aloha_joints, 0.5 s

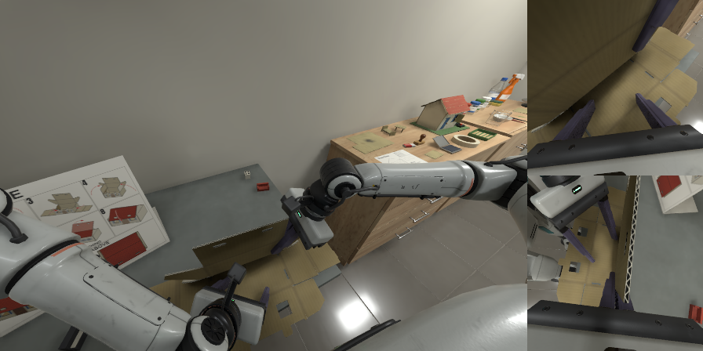R joints 73 66 -84 132 -98 63 -25, 358 -145 95, 12 40 -91, 99 -2 12, 3. L joints 93 3 -128 129 -151 69 113, 320 -47 19, 46 -33 -82, -58 -81 0, 96. Torso joints 362. Base. Camera 148 -30 541, 72 -28 -64, -36 -93 0
[1.618, 0.044, -2.226, 2.257, -2.631, 1.210, 1.977, 0.75, 1.268, 1.146, -1.459, 2.302, -1.708, 1.102, -0.441, 0.02, 0.362, 0.000, 0.000, 0.000]

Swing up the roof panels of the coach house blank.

[1.607, 0.042, -2.236, 2.235, -2.628, 1.192, 1.972, 0.75, 1.254, 1.143, -1.469, 2.294, -1.703, 1.097, -0.448, 0.00, 0.360, 0.000, 0.000, 0.000]
